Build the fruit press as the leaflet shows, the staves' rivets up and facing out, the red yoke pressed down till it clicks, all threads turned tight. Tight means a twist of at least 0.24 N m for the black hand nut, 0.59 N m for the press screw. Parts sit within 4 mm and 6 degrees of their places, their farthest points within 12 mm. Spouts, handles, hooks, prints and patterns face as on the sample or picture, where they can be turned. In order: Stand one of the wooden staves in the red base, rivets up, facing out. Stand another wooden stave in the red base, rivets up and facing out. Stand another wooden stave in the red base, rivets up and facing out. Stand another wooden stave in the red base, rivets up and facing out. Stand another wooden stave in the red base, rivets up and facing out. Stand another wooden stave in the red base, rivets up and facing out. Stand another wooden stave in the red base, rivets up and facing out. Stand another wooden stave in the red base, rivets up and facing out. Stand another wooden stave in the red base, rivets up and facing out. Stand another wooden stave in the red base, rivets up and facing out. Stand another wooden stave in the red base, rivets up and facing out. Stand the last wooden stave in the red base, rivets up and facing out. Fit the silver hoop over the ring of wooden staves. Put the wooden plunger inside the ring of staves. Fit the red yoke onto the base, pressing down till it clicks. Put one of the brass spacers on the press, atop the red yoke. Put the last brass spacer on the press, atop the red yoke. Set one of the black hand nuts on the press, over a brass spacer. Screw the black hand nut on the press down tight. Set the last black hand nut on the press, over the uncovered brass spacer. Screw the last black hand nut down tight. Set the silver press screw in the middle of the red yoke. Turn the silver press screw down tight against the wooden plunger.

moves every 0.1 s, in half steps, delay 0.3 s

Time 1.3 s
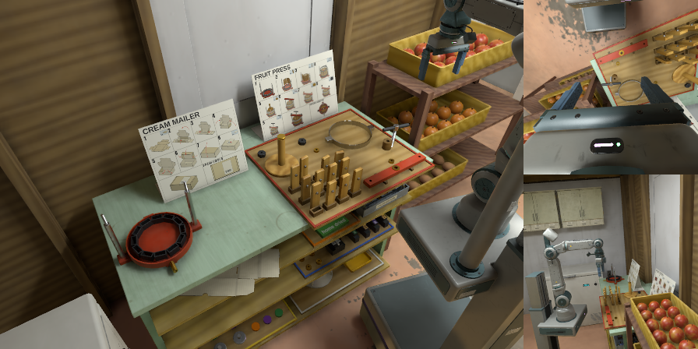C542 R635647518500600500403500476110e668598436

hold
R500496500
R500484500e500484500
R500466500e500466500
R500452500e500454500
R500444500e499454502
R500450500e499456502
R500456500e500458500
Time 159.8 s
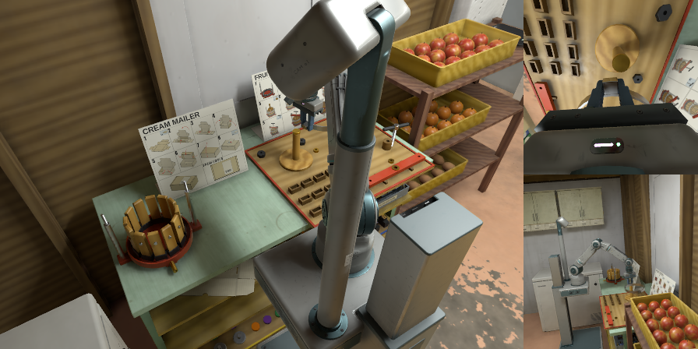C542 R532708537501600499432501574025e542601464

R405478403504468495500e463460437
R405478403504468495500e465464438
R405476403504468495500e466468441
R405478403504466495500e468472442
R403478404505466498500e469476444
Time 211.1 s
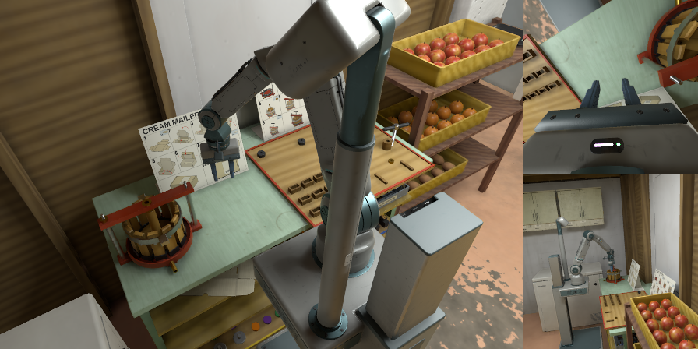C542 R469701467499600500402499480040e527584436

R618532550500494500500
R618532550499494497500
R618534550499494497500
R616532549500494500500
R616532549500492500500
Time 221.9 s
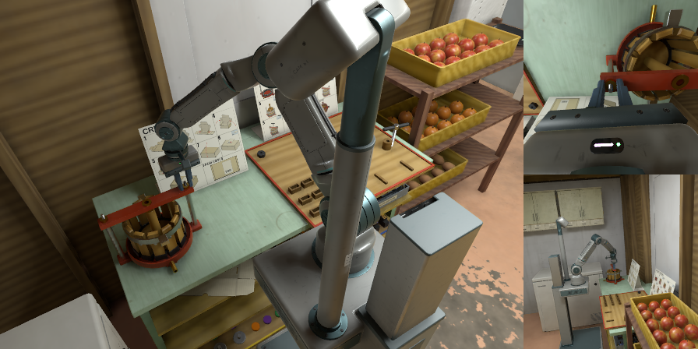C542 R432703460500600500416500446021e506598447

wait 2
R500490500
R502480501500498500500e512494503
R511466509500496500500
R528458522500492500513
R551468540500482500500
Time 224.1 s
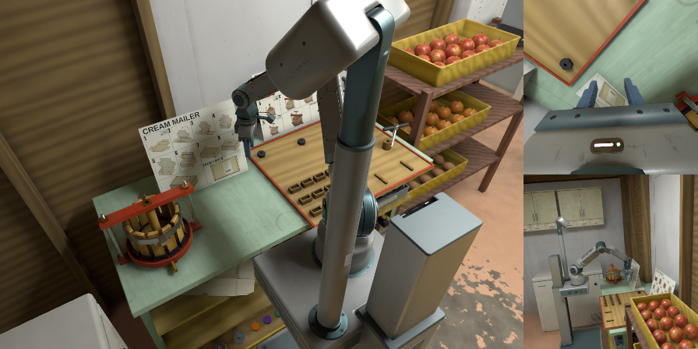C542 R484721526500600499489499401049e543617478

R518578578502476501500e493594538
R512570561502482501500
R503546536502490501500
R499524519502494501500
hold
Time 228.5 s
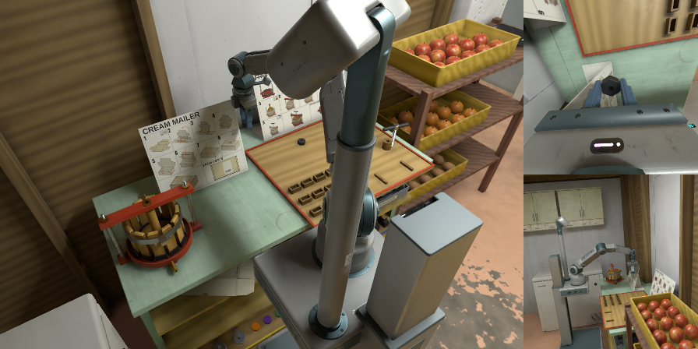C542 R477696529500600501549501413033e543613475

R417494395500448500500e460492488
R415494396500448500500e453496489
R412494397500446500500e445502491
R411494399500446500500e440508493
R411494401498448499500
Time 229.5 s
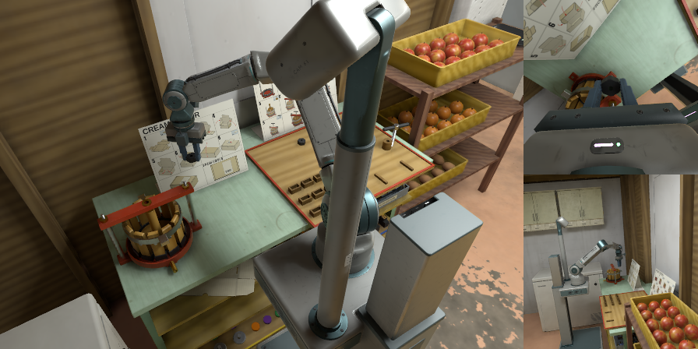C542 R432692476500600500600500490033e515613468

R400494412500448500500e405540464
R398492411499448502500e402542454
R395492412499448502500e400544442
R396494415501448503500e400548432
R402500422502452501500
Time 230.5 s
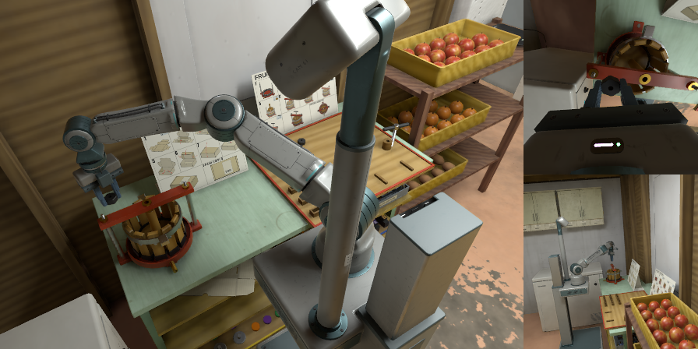C542 R381691431501600500569500573033e467636440

R498510499
hold
hold
hold
hold
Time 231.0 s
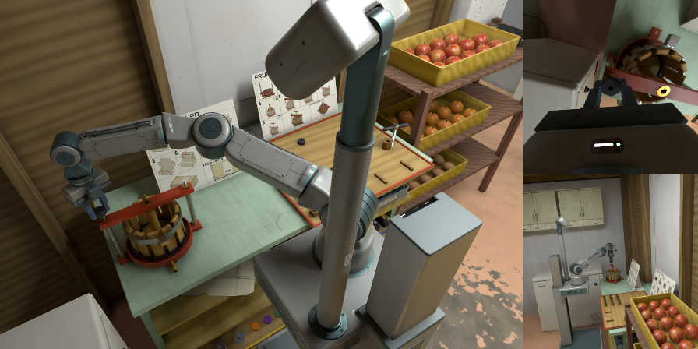C542 R377697428500600500564500577033e465639437

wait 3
R502500501
R502502501
R501506503
R500508500
R500508500
R500500500
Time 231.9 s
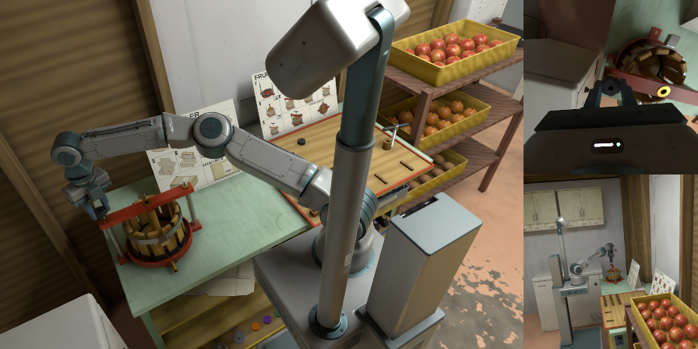C542 R377697429500600500564500577033e465639438

hold
hold
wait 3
R500500500500544500500
R500500500500590500500
R500500500502612501500
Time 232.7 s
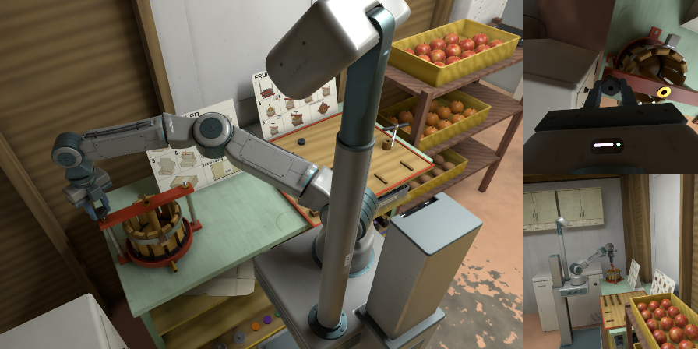C542 R377697429500600500564500577033e465639438

R500500500502612501500e500492494
R500500500500612500500
R500500500500614500500
R500500500502614501500
R500500500500614500500
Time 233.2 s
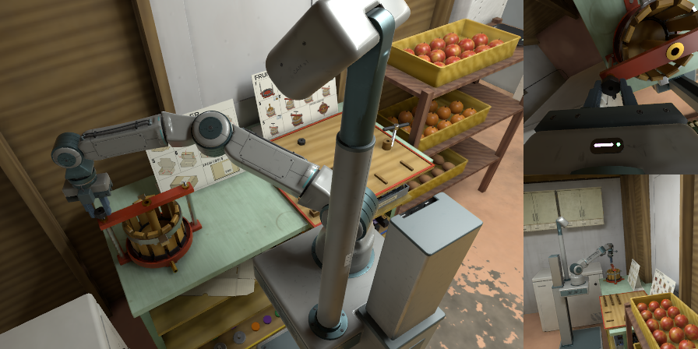C542 R377698429500600500600500497033e465637436

R500500500500614500500e499492493
R500500500500614500500
R500500500500614500500
R500500500501606498500
R500500500500568500500
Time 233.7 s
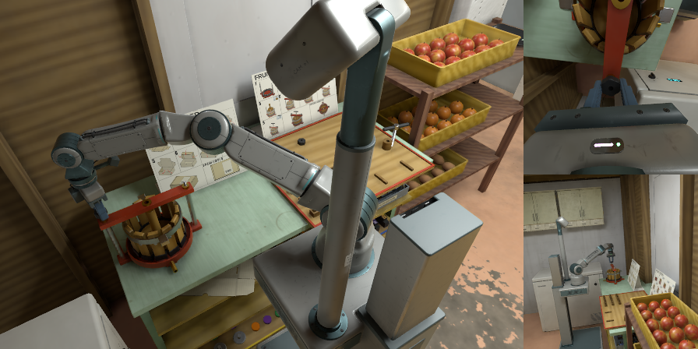C542 R377698429500600500558500418033e465634434

R500500500500528500513
hold
hold
hold
hold
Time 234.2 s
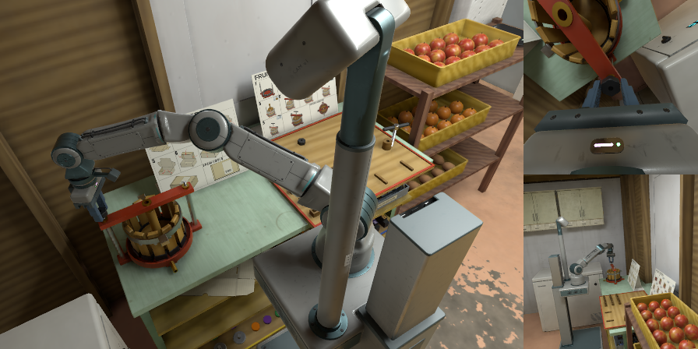C542 R377698428500600500500500400045e465632432

hold
R507498492
R513498484e509488510
R525498482
R532500480
R529500466
R512500455
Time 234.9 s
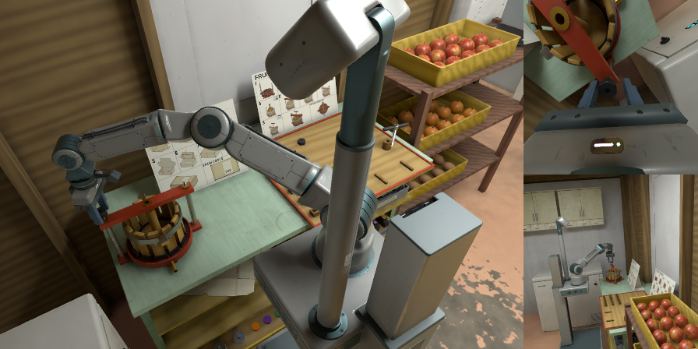C542 R379698427500600500500500400046e466631433

R492502451
R476502458
R463500474
R454500492
R456500508
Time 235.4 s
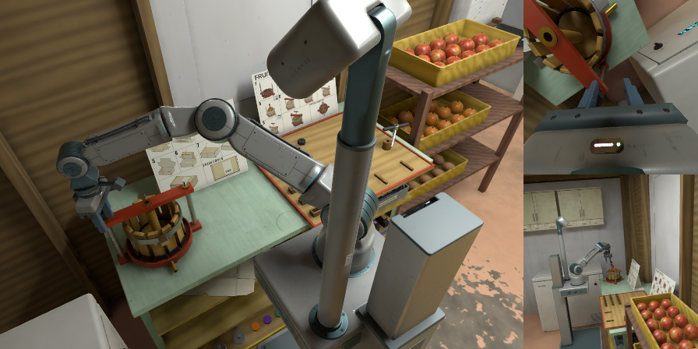C542 R383698418501600500500500400045e468627432

R461500517
R471502529
R483502543
R502502548
R518502546
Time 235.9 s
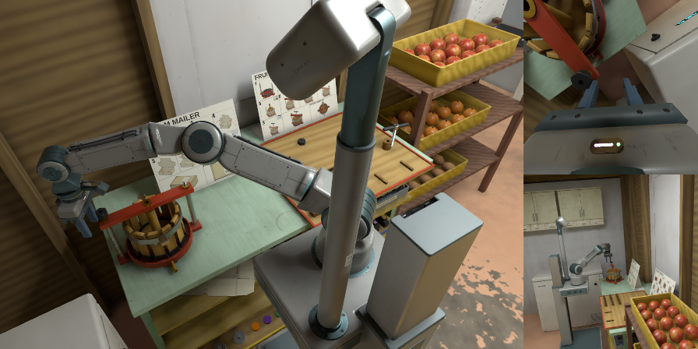C542 R372698418500600499501499400045e460637424

R535502531
R547502512
R545500496
R541500491e531464530
R532500479e523474518
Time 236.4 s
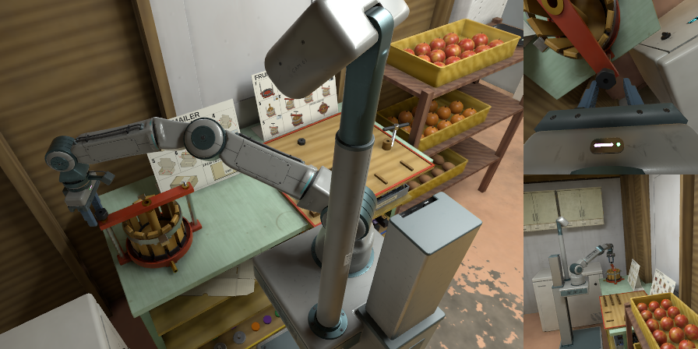C542 R376699427500600500500500400046e464633431

R522500461e512482503
R504500452500498500500
R488500450
R469500464
R459500483
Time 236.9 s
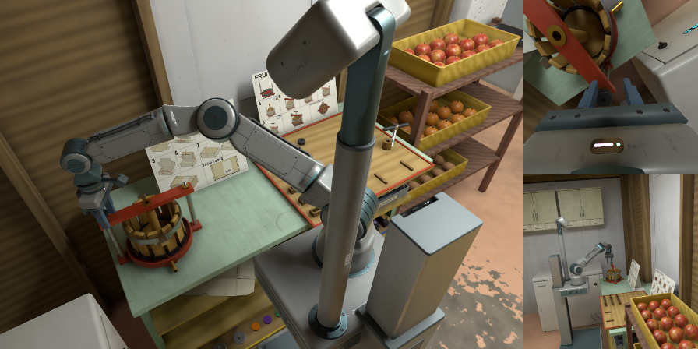C542 R384699422501600500500500400046e469626435

R455498499
R457500506
R465500522
R476502533
R490502546
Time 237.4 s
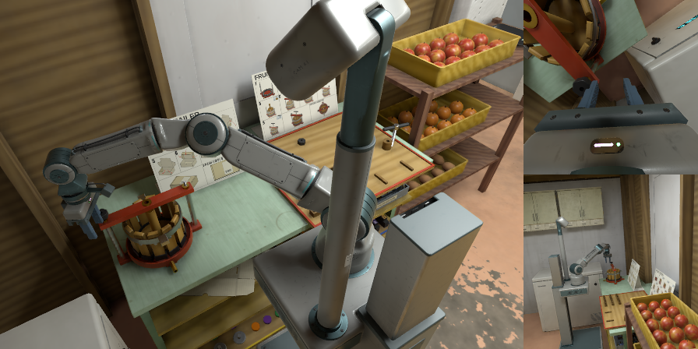C542 R375699416500600500501500400045e462634426

R504502549
R524502542501502498500
R541502525
R547500506
R543500494
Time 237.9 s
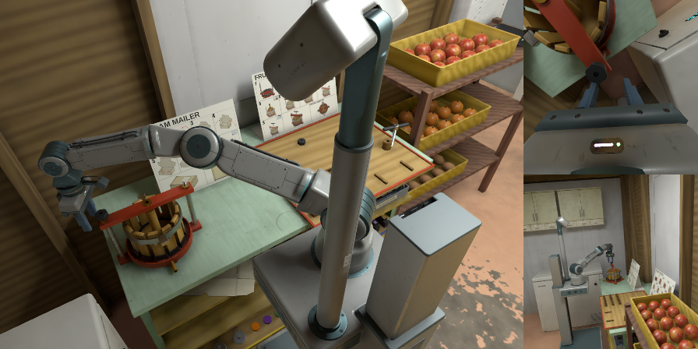C542 R371700424499600500502500400046e460639425

R536502485
R530502473e520474515
R517500457e508486501
R501500451
R481500458
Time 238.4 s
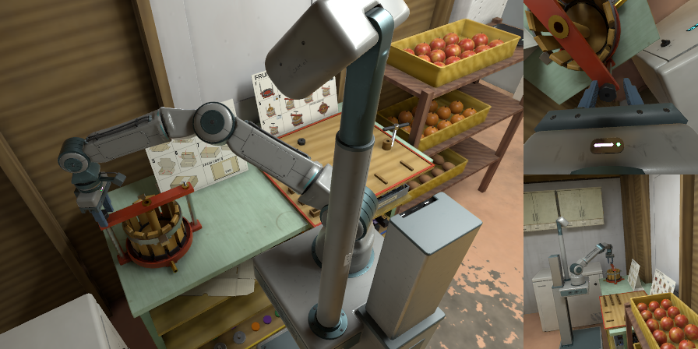C542 R383700426500600500500500400046e469627435

R464500470
R457500489
R455500504
R461502512
R463502526
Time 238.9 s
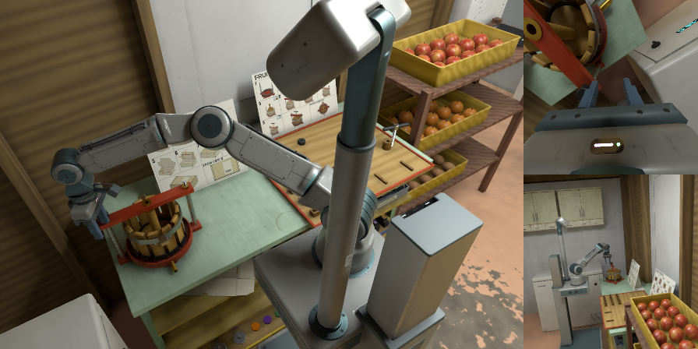C542 R378700416501600500500500400046e465631429

R473502539
R486502550
R505502552
R518502546
R530500527
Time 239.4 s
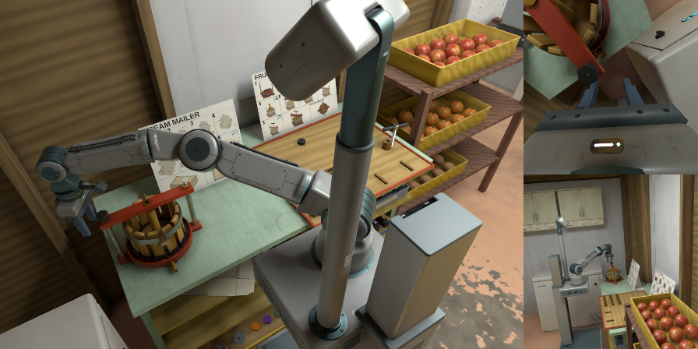C542 R371700422501600500501500400046e459641424

R536498508
R527500498
R512500498
R501500498
hold
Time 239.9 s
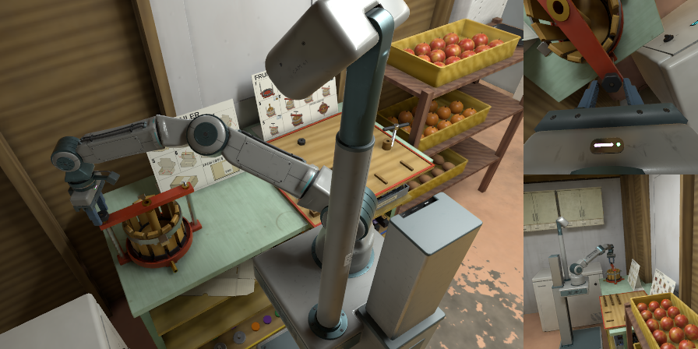C542 R377701429500600500500500400046e465633433

R502500501500494500500
R502500501500462500500
R500500500500430500500e501512513
R500500500500412500500
R499500502500408500500
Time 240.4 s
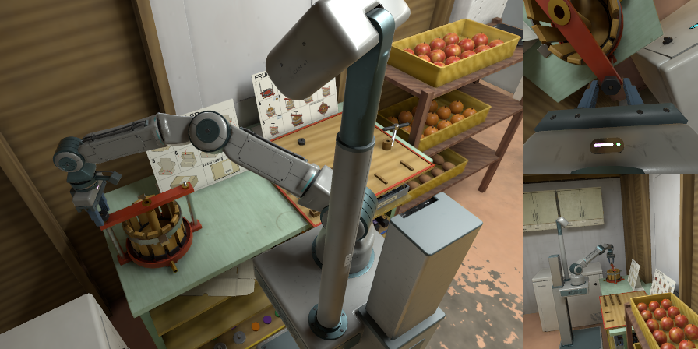C542 R377701429500600500511500401046e465633433

R500500500500408500500
R501500498500414500500
R502500501500444500500
R500500500500478500460
R500500500500496500460
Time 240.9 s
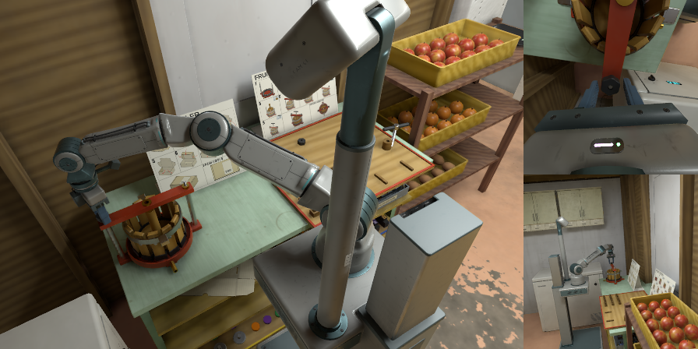C542 R377701428500600500579500438046e465636435

R500500500500500500464
hold
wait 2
R500500500500546500500
R500500500500592500500
R500500500500614500500e500494494
